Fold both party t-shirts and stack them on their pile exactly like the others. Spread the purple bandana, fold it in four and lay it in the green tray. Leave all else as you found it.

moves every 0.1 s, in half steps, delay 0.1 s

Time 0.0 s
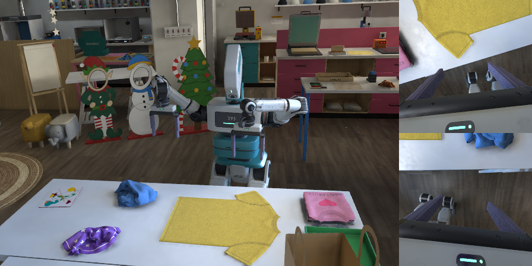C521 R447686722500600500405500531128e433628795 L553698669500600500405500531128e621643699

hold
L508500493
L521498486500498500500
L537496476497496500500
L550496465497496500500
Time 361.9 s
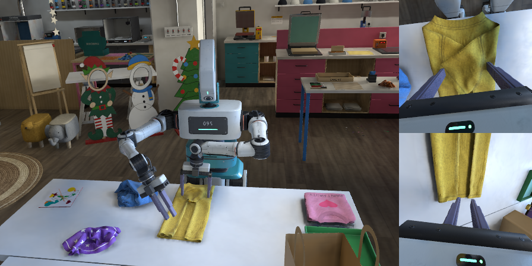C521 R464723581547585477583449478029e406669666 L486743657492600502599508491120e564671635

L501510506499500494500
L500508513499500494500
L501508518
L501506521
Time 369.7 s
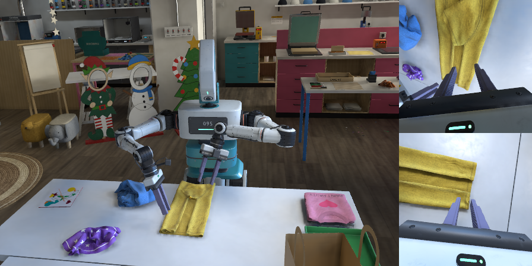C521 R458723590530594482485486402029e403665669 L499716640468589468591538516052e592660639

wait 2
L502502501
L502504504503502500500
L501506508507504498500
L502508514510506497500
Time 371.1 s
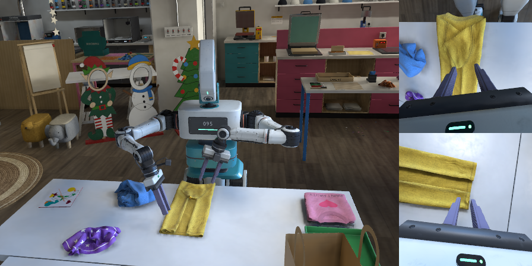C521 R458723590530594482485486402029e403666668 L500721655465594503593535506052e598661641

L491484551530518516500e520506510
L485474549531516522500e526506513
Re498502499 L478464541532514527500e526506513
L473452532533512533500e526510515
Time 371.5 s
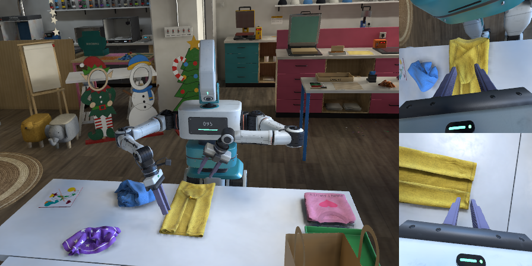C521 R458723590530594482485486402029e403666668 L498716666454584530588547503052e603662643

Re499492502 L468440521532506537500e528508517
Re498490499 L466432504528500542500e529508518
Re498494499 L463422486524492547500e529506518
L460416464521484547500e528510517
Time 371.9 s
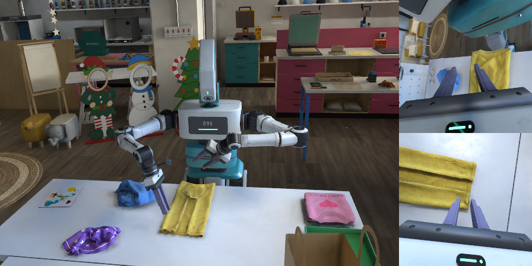C521 R458723590530594482485486402029e403665668 L490702669434558547571569514052e609664646

L458410437517474549500e523510516
L459404407516464551500e523510516
R500498500 L462402374516452548500e517506511
L465410343515442542500e509508505
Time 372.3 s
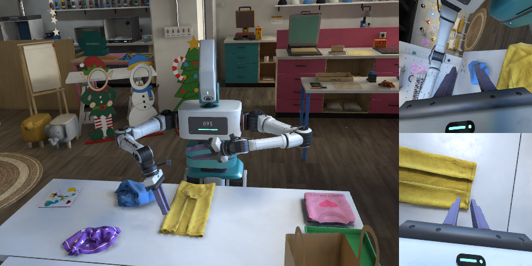C521 R458723590530594482485486402029e403665668 L481682652409523534535586537052e614665650

L471424330517434534500e497512498
L479442332521434524500e487512490
L488458343525438517500
L494478355530440511500
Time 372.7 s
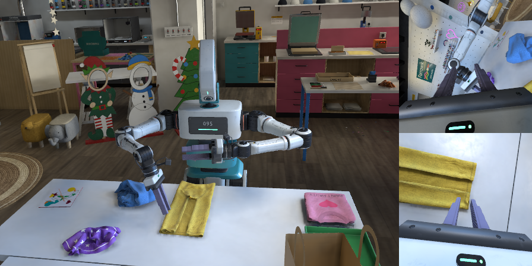C521 R458723590530594482485486402029e403665668 L475667615401500489493583556052e614666649

L500490370533442510500
L507502384534446509500e462518478
L513516396536448506500e457516477
L520532409538450500500e460512479
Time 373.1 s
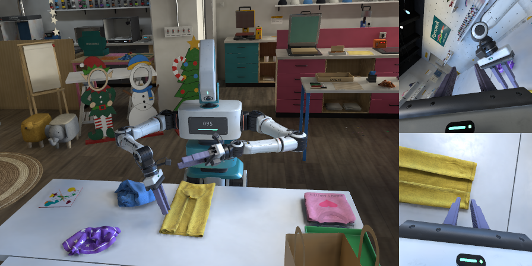C521 R458723590530594482485486402029e403665668 L476666587414502449463566565052e607668645

L526548424538452497500e458508480
L533566435539452490500e455508480
L539586447540456481500e454510481
L544606463543464468500e452506483
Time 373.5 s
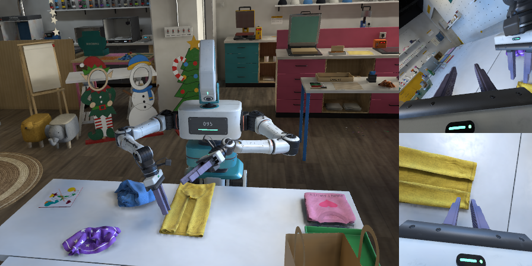C521 R458723590530594482485486402029e403665668 L483678570438526425442550565052e597670641

L545620482545476456500e450500483
L537616501544494450500e451492485
L526598515539510454500e459490488
L518580522534518460500e468494493
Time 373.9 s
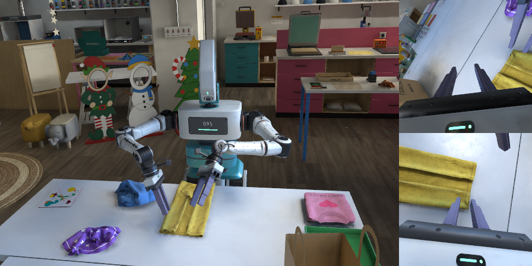C521 R458723590530594482485486402029e403665668 L491704567463565434450546574052e587671637

L512564524530524468500e468494493
L505552527527526475500e472488493
L502538527525528481500
L497528526521528486500
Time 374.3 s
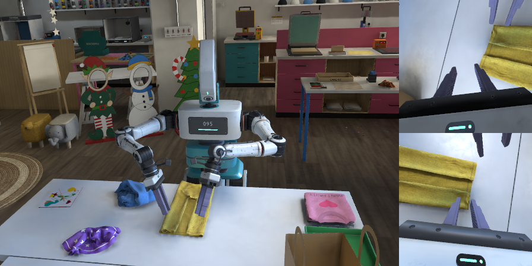C521 R458723590530594482485486402029e403665668 L493717573470585457475537590052e581669636

L497524523519526489500e481496498
L494518523518524494500e486490499
L496510522515522497500e488490499
L492508519511522499500e487492497
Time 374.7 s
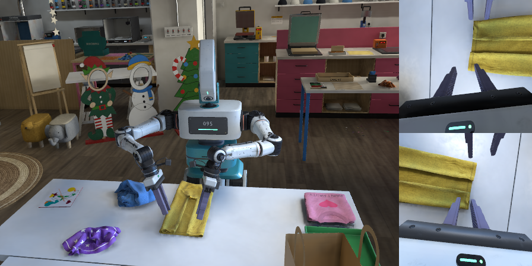C521 R458723590530594482485486402029e403665668 L493722578470592476496524597052e576668635

L492504517510520500500
L493502515510516500500
L495502513507512501500
L494500511506510502500e497494500
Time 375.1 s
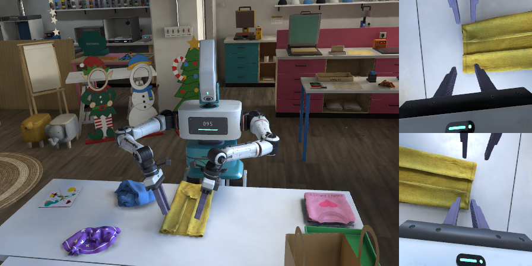C521 R458723590530594482485486402029e403665668 L491723582467594488510517598052e574667635

L497500508504508501500
L498500503502506501500
hold
L500500500
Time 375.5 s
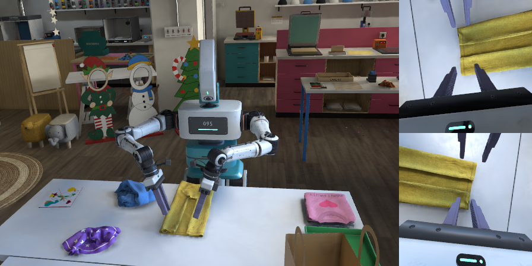C521 R458723590530594482485486402029e403665668 L490723584466594492515514598052e573666635

hold
hold
R498508499504500501504 L500508497504500498500
R498518499507500501511 L500520497507500498497
R497532498512500501500 L498532496511500496500
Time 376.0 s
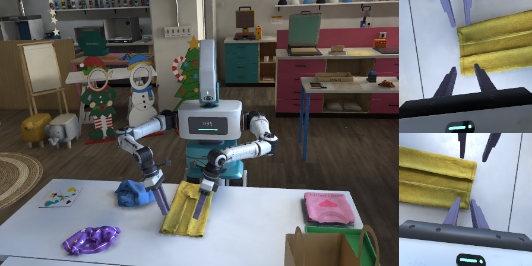C521 R458724590530594484485488402029e403665668 L490724583467594494515512598052e572667635

R498540496513500503517 L497540495514500495500
R498546499514500501500 L498546496515498494500
R499552502513500500500 L500552500512498494500
R500548500507500501500 L500548500505500497500
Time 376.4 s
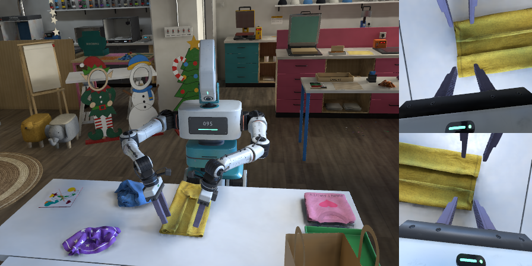C521 R457733589530595494485498401046e409669664 L490733583470595503515501599049e562670635

R500544500 L500542500
R498532499 L500534500
R500524500 L500524500500500500497
R501512498 L500512500
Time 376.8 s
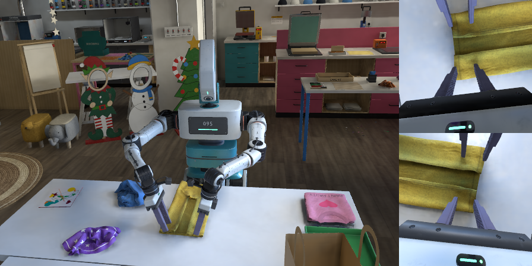C521 R457742589529596496485500401046e412673663 L490742583471596505515500599049e559675636

hold
hold
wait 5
R500502500 L498504499
R502506501
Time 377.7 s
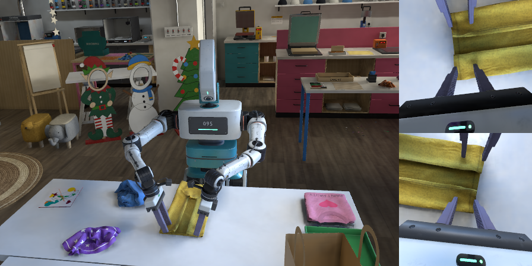C521 R457743589529596496485500401046e412674663 L490743583471596505515500599046e559675636

R502508501 L500506500
R503508500 L500506500
hold
L497508500
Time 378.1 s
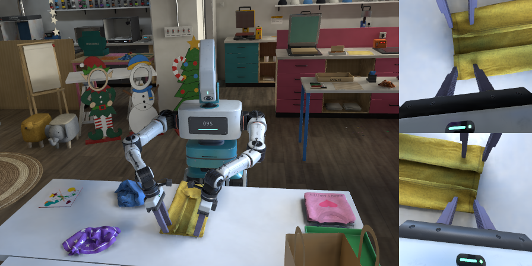C521 R458743589529596495485500401046e412674663 L490743583471596505515500599046e559676636

hold
R502508501500500500493 L500508500500500500494
L500508503
R502508504502500501490 L501508506501500498490
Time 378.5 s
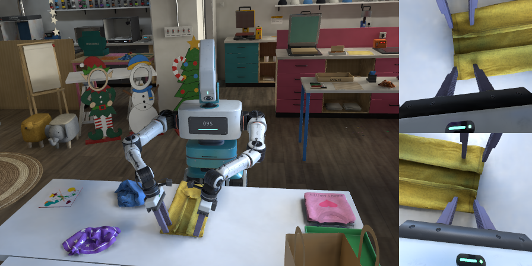C521 R458743589529596495485499401046e412675663 L489743583471596504515500599046e558676636

R502510507 L501508506
R501510508 L501508506500500500490
R499508507501500498491 L502508507
R499510507503500500490 L502510507503500500496
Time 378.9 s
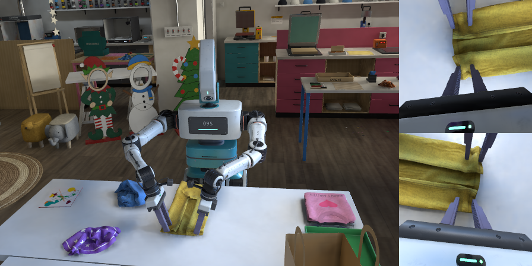C521 R458743590529596495485499401029e411674663 L489743584471596504515501599027e560676636

R499510507502500501495 L502510507
R499510507502500501490 L502508507501500498493
R499510507 L502508507
R499510507501500498494 L502508507500500500494
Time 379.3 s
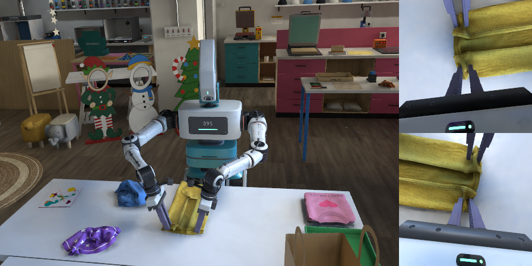C521 R458743591529596495485499401018e410675664 L490743585471596504515500599018e561676636

R501510508 L502508507
R501512508502500501493 L502510507503500500494
R500510510502500501493 L503510510503500500494
R500510510503500500495 L503510510
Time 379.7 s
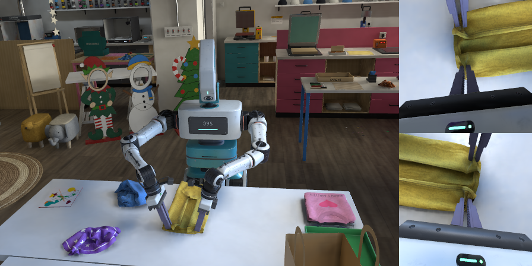C521 R459743593529596494485499401009e409675665 L490743586471595505515500599007e563676636

hold
L502508504501500498500
hold
R499510504
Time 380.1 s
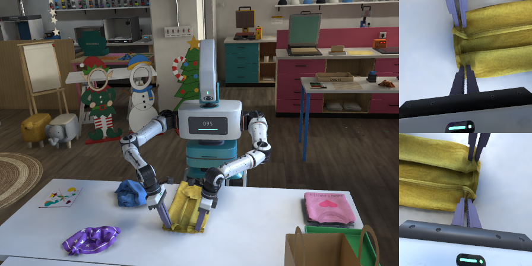C521 R459743593529595495485499401008e408675665 L490743587471596504515500599007e564677636

hold
hold
R498500503500500503500 L502500501498500499500
R498488503499500502500 L503488502497500500500
R498472503494500501500 L503472505494500501500
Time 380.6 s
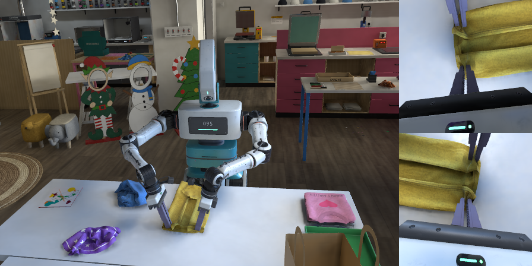C521 R459743594528596494485499401008e408675665 L490743588471596504516501599007e565676636

R499456504492500501500 L504458508492498501500
R499448507490500503500 L503450512489500501500
R500446510488500503500 L503446515487500500500
R502446517488500503500 L502446520487500500500
